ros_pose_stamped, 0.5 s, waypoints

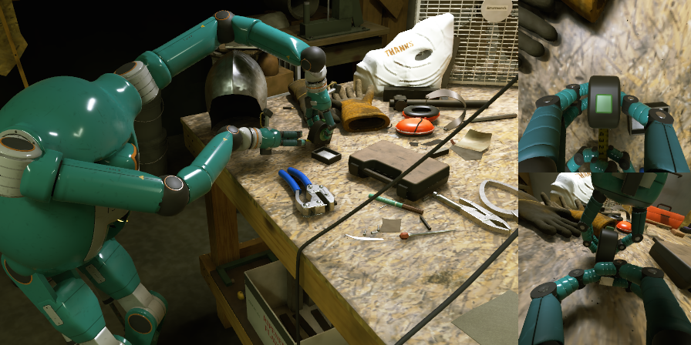R 488 404 46, 62 74 -25, 78 -56 28, 0, tips 0 -13 130, 12 -4 125, -12 13 132. L 540 468 39, 9 14 -99, 78 -63 -2, 27, tips 0 22 145, 12 -23 146, -12 -22 146. Camera 884 -951 711, -32 82 -48, 94 34 -4
right_pose: {position: {x: 0.4881, y: 0.4038, z: 0.0456}, orientation: {x: -0.659, y: -0.436, z: -0.589, w: 0.173}}
right_gripper: {position: 0.0001}
right_thumb: {thumb_x: 0.0000, thumb_y: -0.0127, thumb_z: 0.1300}
right_index: {index_x: 0.0115, index_y: -0.0040, index_z: 0.1252}
right_middle: {middle_x: -0.0115, middle_y: 0.0131, middle_z: 0.1323}
left_pose: {position: {x: 0.5403, y: 0.4675, z: 0.0394}, orientation: {x: -0.900, y: -0.428, z: -0.074, w: 0.044}}
left_gripper: {position: 0.0274}
left_thumb: {thumb_x: 0.0000, thumb_y: 0.0221, thumb_z: 0.1449}
left_index: {index_x: 0.0115, index_y: -0.0228, index_z: 0.1464}
left_middle: {middle_x: -0.0115, middle_y: -0.0220, middle_z: 0.1465}

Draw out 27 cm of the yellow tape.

right_pose: {position: {x: 0.4831, y: 0.3959, z: 0.0481}, orientation: {x: -0.659, y: -0.435, z: -0.589, w: 0.173}}
right_gripper: {position: 0.0000}
right_thumb: {thumb_x: 0.0000, thumb_y: 0.0084, thumb_z: 0.1149}
right_index: {index_x: 0.0115, index_y: -0.0099, index_z: 0.1221}
right_middle: {middle_x: -0.0115, middle_y: -0.0121, middle_z: 0.1171}
left_pose: {position: {x: 0.5400, y: 0.4674, z: 0.0389}, orientation: {x: -0.900, y: -0.427, z: -0.073, w: 0.044}}
left_gripper: {position: 0.0127}
left_thumb: {thumb_x: 0.0000, thumb_y: -0.0089, thumb_z: 0.1299}
left_index: {index_x: 0.0115, index_y: 0.0022, index_z: 0.1371}
left_middle: {middle_x: -0.0115, middle_y: 0.0048, middle_z: 0.1346}
